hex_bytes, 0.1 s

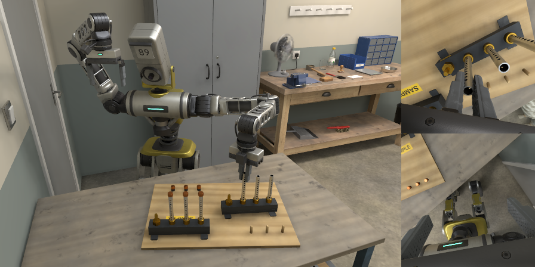R -347 297 1062, 0 100 0, -99 0 15, 110. L 155 601 885, 0 100 0, 80 0 -59, 13. Base. Camera 770, 0 43 90, 100 1 0

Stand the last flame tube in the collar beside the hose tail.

8008008008008008000007FE800845800800800FF6800800800
